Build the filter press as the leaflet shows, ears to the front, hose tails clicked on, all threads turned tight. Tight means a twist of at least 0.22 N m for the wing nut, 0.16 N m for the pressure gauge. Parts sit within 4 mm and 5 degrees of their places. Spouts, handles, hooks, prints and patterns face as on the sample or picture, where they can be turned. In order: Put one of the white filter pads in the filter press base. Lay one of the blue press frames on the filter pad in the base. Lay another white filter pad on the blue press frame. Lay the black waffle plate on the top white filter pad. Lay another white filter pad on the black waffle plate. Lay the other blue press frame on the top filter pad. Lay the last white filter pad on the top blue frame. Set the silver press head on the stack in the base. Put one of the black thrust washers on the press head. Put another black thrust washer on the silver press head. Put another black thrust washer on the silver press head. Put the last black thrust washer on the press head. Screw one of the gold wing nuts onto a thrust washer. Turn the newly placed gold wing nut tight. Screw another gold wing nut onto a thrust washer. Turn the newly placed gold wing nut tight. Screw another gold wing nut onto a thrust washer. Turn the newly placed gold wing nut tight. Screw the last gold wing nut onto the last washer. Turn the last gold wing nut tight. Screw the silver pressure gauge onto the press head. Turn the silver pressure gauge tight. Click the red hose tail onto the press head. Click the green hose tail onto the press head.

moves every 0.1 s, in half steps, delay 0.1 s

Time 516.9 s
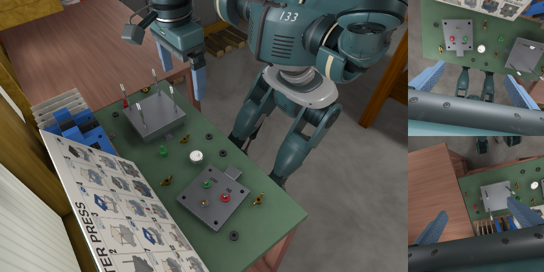C548 R461573451500600500558500419110e481536522 L486582360500600500441500581110e558541349

hold
R500496500 L500496500
R500484500e500484500 L500484500e500484500
R500468500e500468500 L500468500e500468500
R502456500e500456500 L500454500e500456500
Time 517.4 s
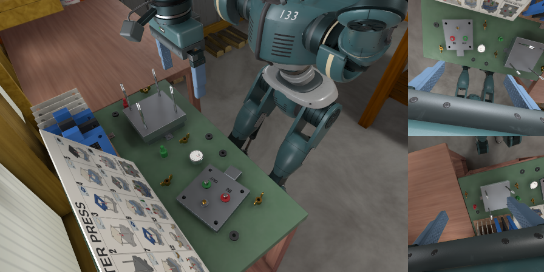C548 R461570451500600500558500419110e481532521 L485579360500600500441500581110e558538349

R500448500e502454498 L500446500e498454502
R500446500e502454498 L500448500e498454502
R500454500e502456500 L500456500e500456500
R500458500e500456500 L500458500e500458500
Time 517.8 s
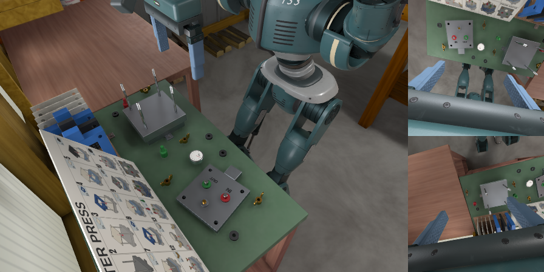C548 R461559451500600500558500419110e481523521 L485568360500600500441500581110e558528349

R500458500e500458500 L500458500e500456500
R500460500e500458500 L500460500e500458500
R500460500e500458500 L500460500e500458500
R500460500e500458500 L500460500e500458498
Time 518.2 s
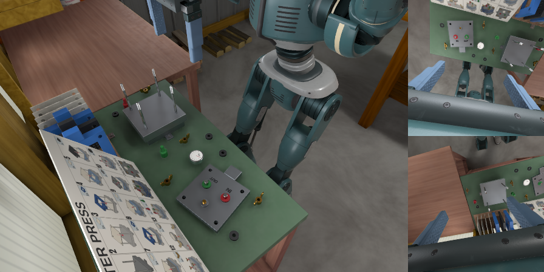C548 R461550451500600500558500419110e481514521 L485559360500600500441500581110e558519349

R500464500e498460502 L500464500e502460498
R500476500e496468503 L500476500e501466496
hold
hold
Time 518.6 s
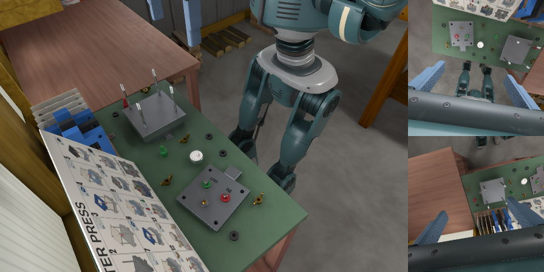C548 R461545451500600500558500419110e481507522 L485554360499600500441500581110e558513349

hold
hold
hold
B500500502
B499500510
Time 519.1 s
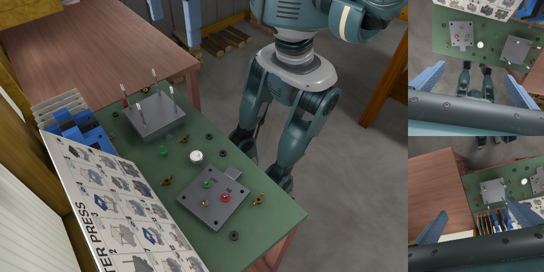C548 R461545451500600500558500419110e481507522 L486554360500600500441500581110e559513349

B498500525
B496500541
B495501555
B494501564
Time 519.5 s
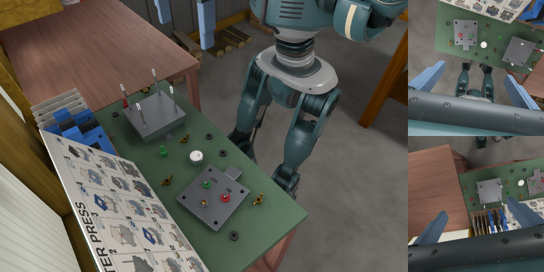C548 R462545443500600500565500424110e475507513 L494554355500600500434500575110e571513349

B493501571
B493500574
B493500572
B493500567
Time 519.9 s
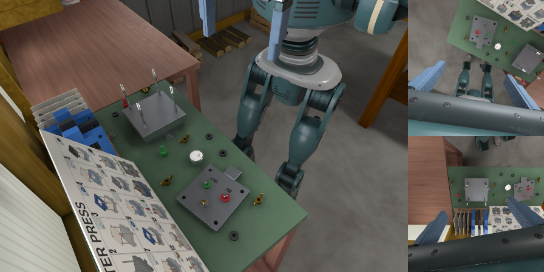C548 R469545423500600500579500439110e466507494 L518554343499600500420500560110e594513354

B494501558
B496501547
B498500532
B499500515
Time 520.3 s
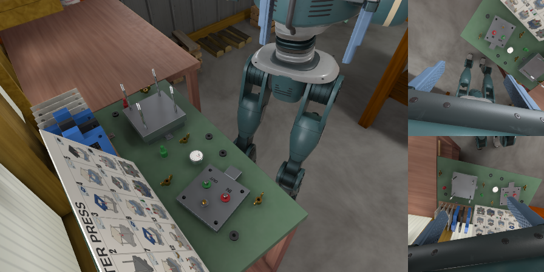C548 R476545409500600500588500452110e463507480 L538554338499600500412499547110e610513360

hold
hold
hold
hold
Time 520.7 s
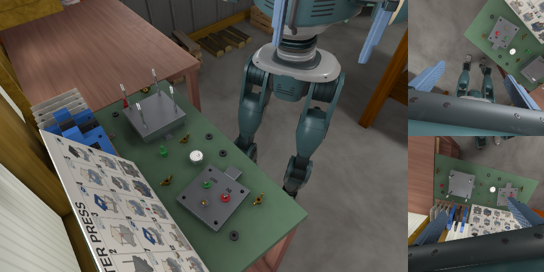C548 R477545408500600500589500454110e463507480 L540554338500600500411500546110e610513360

hold
R500500500498502498500
R500500498495504497500
R501500494491506491500e500502512
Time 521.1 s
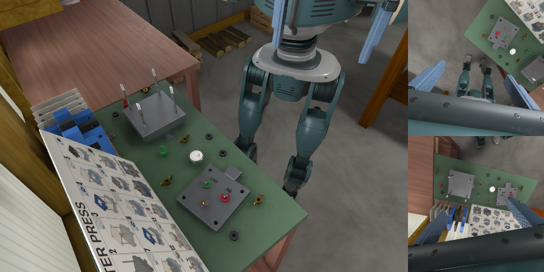C548 R477545408501600498588498452110e462508480 L540554338500600500411500546110e610513360

R501500490486508488500e501502520
R500500488481512482500e500506528
R500498484479516479500e499510533
R499494480474520473500e499514538
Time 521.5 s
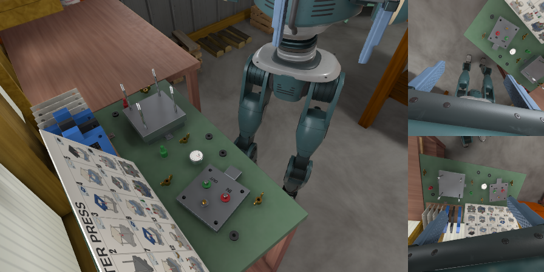C548 R477545405512598485582482446110e463509486 L540554338500600500411500546110e610513360

R499488476468522470500e498518545
R494480473463526467500e497522549
R490472469460530461500e495526549
R481466466458534458500e493530551
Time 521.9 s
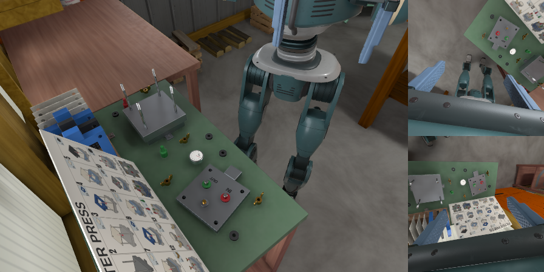C548 R476541399529585457563449442110e462513496 L540554338500600500411500546110e610513361

R473458465455536454500e493536551
R461448467452540448500e493542551
R447440469449542443500e491550550
R432438473449544441500e488554546
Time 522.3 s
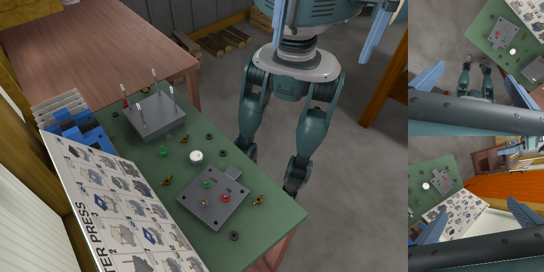C548 R468531392538552423522414453110e460522506 L540554338500600500411500545110e610513360

R414440480451546436500e488556542
R401446488454548432500e487560536
R388460496458550429500e486562530
R377478501461550427500e483566523
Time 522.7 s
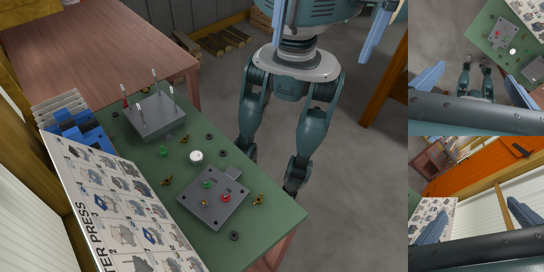C548 R447520390520505402466407488110e458535514 L540554338500600500411500545110e610513360

R374502506465550426500e482564515
R374528508471550425500
R380554507479548424500
R391578503485544425500
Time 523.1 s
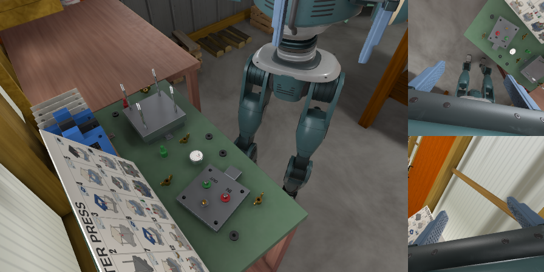C548 R422525392481483403425439525110e453548516 L540554338500600500411500546110e610513360

R407602499493542424500e478552487
R428618494500540429500e477546479
R451630493509536434500e479538477
R469638494513534438500e478534473
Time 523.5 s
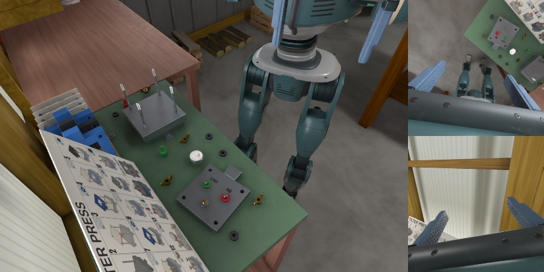C548 R406548391449500414415483550110e449558512 L540554338500600500411500545110e610513360

R487638496518530443500e478530471
R502632500523528450500e479524469
R513624504526524456500e481518468
R520616509527522462500e484514470
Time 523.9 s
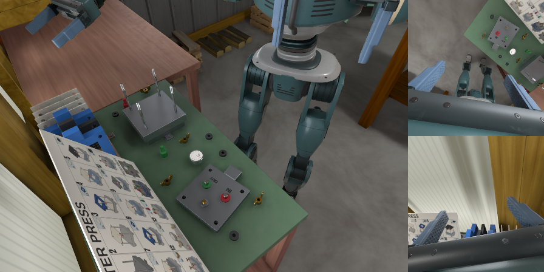C548 R406576391439533428425505566110e445563505 L540554338500600500411500545110e610513360

R522602513528520468500
R527590518528518472500
R527574520525514476500
R525562521524512482500e491504481
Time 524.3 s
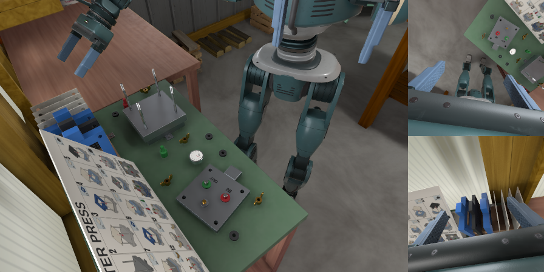C548 R411595395440558445436506576110e442566500 L540554338500600500411500546110e610513360

R521550519520510487500e492502483
R516538516517508490500e494496485 Le502500498
R512528514513506492500
R507516509509506495500
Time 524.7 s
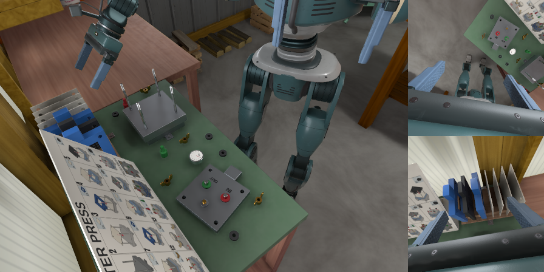C548 R414604398442569456441501581110e441565497 L540554338500600500411500546110e610513360

R507512505
hold
hold
R496502501500500500460
R494504501500500500460
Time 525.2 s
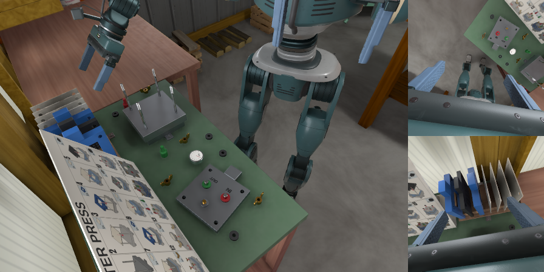C548 R415605399442571459442500582110e441565496 L540554338500600500411500545110e610513360

R490510499502500500460
R483516496502500500460
R477524495500500500460
R473532496500500500460
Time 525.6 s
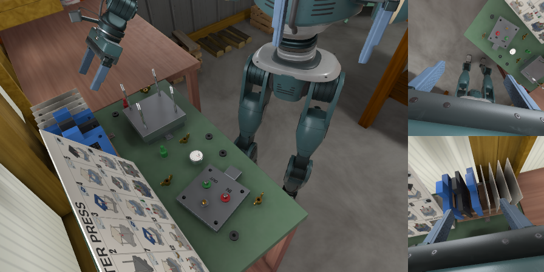C548 R413608398443571459442500582076e441566496 L540554338500600500411500546110e610513360

R467540495500500500460
R461546493500500502460
R461544493500498502462
R465538495
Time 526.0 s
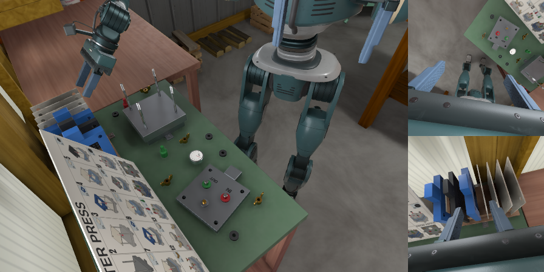C548 R405617397442571460442499582040e440567494 L540554338500600500411500546110e610513360

R469528496
R475520497
R481510497
R486506498502500500500
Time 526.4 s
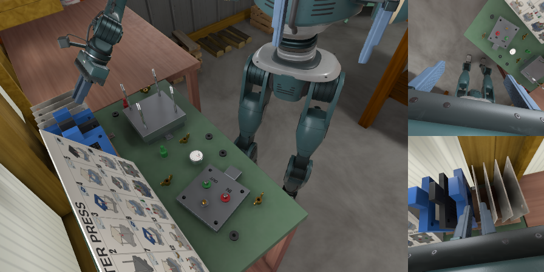C548 R399622397442571459441499581016e440568492 L540554338500600500411500546110e610513360

R490504499
R492504499
hold
hold
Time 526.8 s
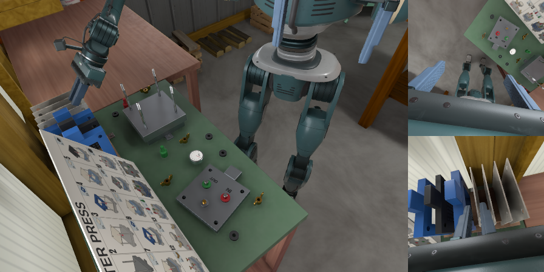C548 R397623396443571460441498581016e439569491 L540554338500600500411500546110e610513360

R500500500
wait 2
R495506497 L506514501500498500500
R489512491 L516532500500494500500
R484520486 L530558498500486500500
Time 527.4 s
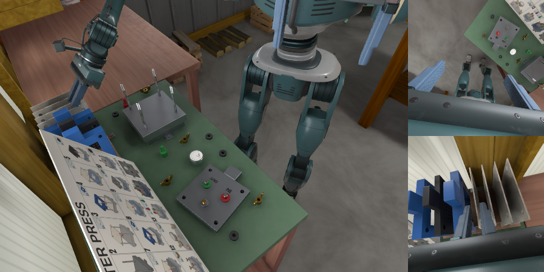C548 R396624396443571460441498581016e439569490 L541557338500600500410500544110e612513359

R481526482500502500500 L540580496500482500500
R480526485 L546594498500480500500e554522484
R480522487 L548598499500478500500e553522488
R484518490 L549598501500478500500e549524489
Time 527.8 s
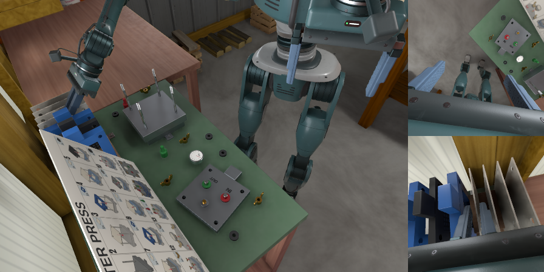C548 R392629392442571460442498582016e438571486 L550576337500600500405500530110e623518356

R491514491 L550600499502478500500e545528488
R495508495 L550600499502478500500e544534486
R496504499500500500484 L550600499500478500500e548552479
L551600501500478500500e549566475
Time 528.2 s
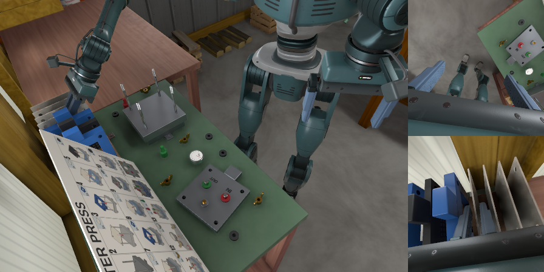C548 R390632391442571460442498582014e438572484 L561597337500600500401500514110e632526352

R500496500 L551598501500478500500e548566479
R500490500 L553598501500478500500e548568485
R500482500 L553598503500478500500e547570489
R500468500 L553598505500478500500e552574495
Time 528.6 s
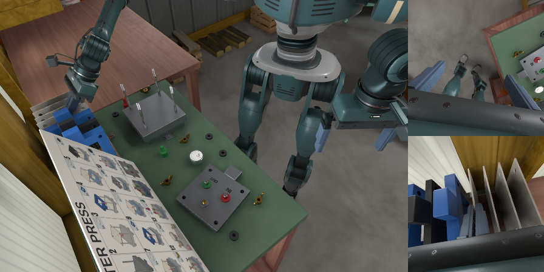C548 R390630391442571460442498581002e438572484 L572618337500600500400500498110e643541349

R500456500 L555594506500480500500e549568501
R500448500500498502500 L558594508500480500500e548568507
R502442498501496504500 L558596510500478500500e546564512
R505430489502492514500 L558596510500478500500e545564516
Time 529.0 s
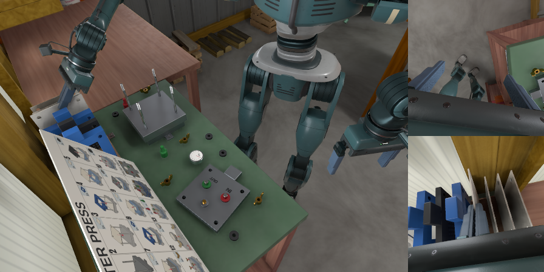C548 R390619391442571460441498581002e438569486 L584638339499600500402500483110e652555350

R508420483503486522500 L558594510500480500500e541556518
R509412479504480528500 L560596510500480500500e539556521
R509408479504478530500 L558594510500480500500e531548522
R511410478504478530500 L558594510500480500500
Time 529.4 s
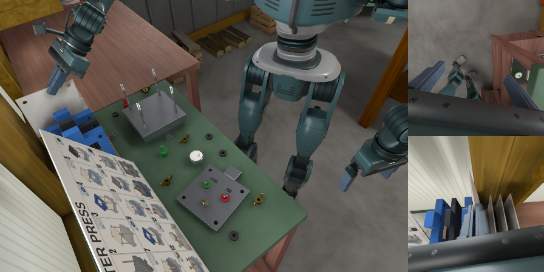C548 R392602387436561454433484572002e438567487 L596659341500600501405500468110e660567354

R511412478504478530500 L558592510498480500500e523540521
R514426484504478532500 L558596512500480500500
R520442495504478532500 L555594514500480500500
R525470509504478530500 L551592521500480500500
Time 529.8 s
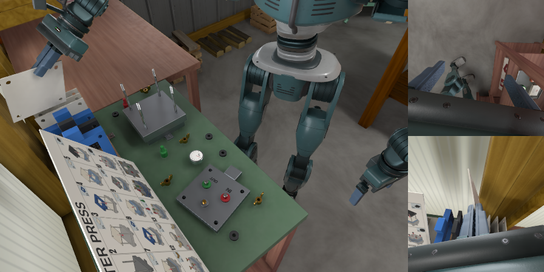C548 R395586384432548445428466560002e438565489 L608679343499600500411500455110e663575357

R527492520504478530500 L546592528500482500500
R532510528504476530500 L541590535500484500500e497546508
R535516531504476532500 L536590541500484500500
R535520535504478532500 L531588550500484500500
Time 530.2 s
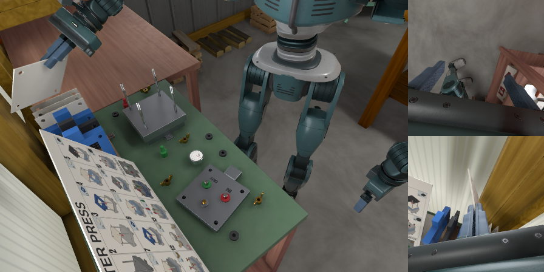C548 R402586389433535435428447546002e442565500 L617698350500600501417500444110e663584359

R535520535504478530500 L526588557500486500500
R535522535504478530500 L523588563500486500500
R537520533504478530500 L521588566500486500500
R537518533504478532500 L520588568500486500500
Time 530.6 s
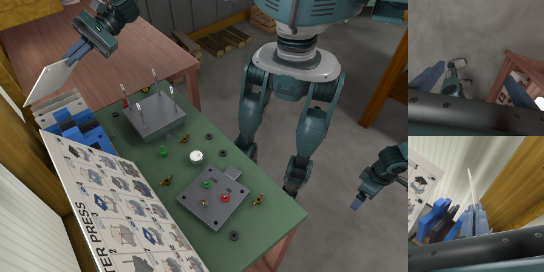C548 R410590396437523425436431533002e448563511 L623717363500600501424500435110e659596361

R537518535504478532500 L520586568500488500500
R537520535504478532500 L520586568500488500500
R537520533504478530500 L519586566500486500500
R539520533504478532500 L520586568500486500500
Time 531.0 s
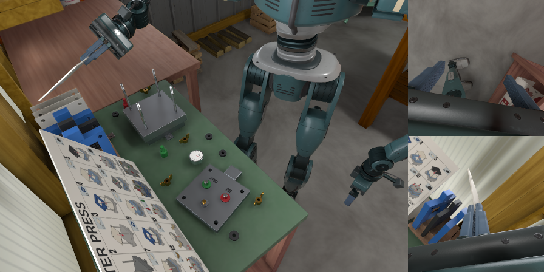C548 R418594403446512417448417521002e454561520 L627736377500600501430500428110e656611370

R539520535504478532500 L519586566498488500500
R539518535504476532500 L519580562498488500500
R539520535504476532500e545532544 L516574558500488500500e476560576
R543522534504478532500 L512560545500490500500e478548570
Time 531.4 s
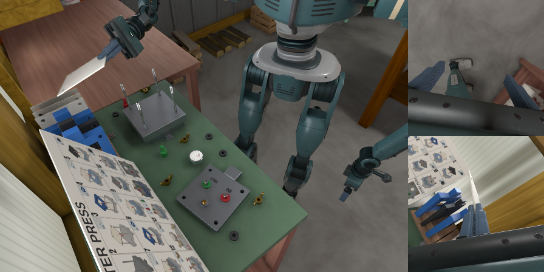C548 R426599411459505409466407510002e462564528 L631753390499600500437500422110e651626385

R547526532504478530500 L511544533500494500500e482536557
R557536530506480527500 L506526517
R566542527506482525500 L505512509500498498500
R578548525503482524500 L500504502
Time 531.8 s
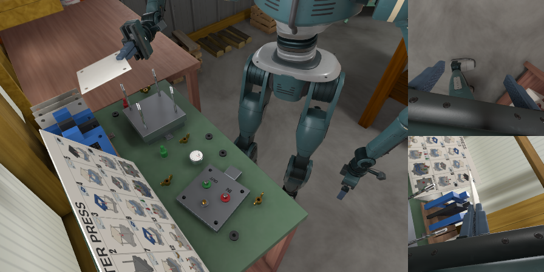C548 R438606418472502404484401503002e467564532 L632759395499600501440500420110e648631393

R582552523503484520500e479482483
R575550520503488518500e463480467
R565544515502490514500e456482460
R548534511501492510500e460490461
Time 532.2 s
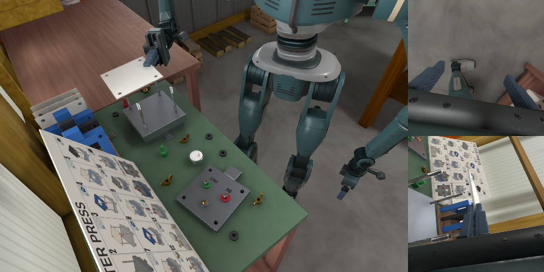C548 R454616422481500402497400500002e461561527 L632760395500600500440500420110e647631393

R533524507501494508500e469494470
R519512503e479494479
R510508501e488500488 L500500500
Re493498493
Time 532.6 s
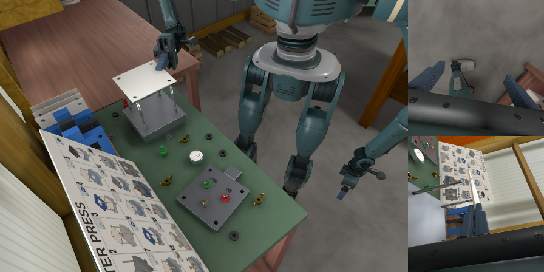C548 R459619423484500401500400500002e456560522 L632759395500600500440500420110e648631393

hold
hold
hold
R500504500
R498510502
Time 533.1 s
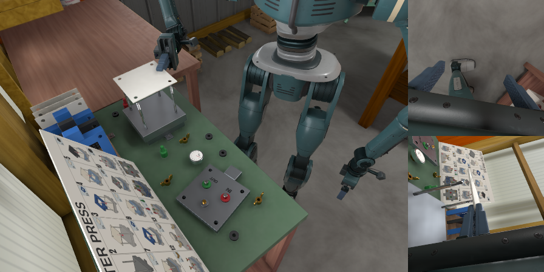C548 R459620423484500401500400500002e455560521 L632759395500600500440500420110e648631393

R498516500e483504480
R500524500e476506473
R500534500502500500500e473514463
R498546500504500497500e472520460
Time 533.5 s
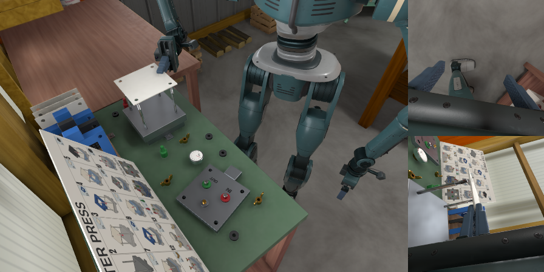C548 R459624423484500401500400500002e451562516 L632759395500600500440500420110e647631393

R498560500505500495500e467532450
R500570500505500493500
R500580502509500491500
R498572500507500491500e483544454
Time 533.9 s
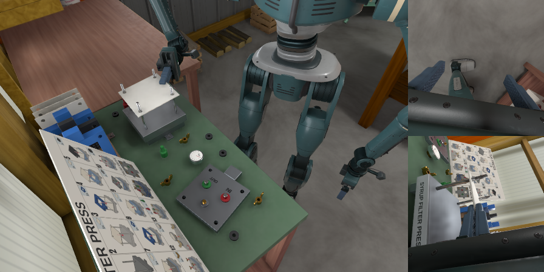C548 R459636423484504401496400496002e444570505 L632759395500600500440500420110e647631393

R498556500505500493500e492536471
R500538500
R500520500
R498508500
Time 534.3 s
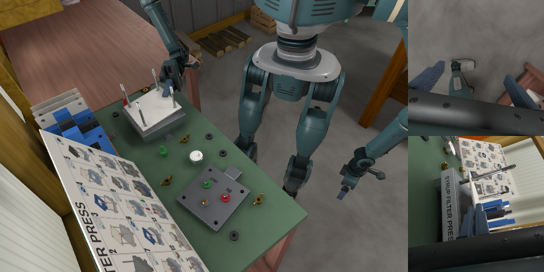C548 R459647423484507401492401494002e443576500 L632759395500600500440500420110e648631393

R500502502
hold
hold
hold
R500500500500500500510
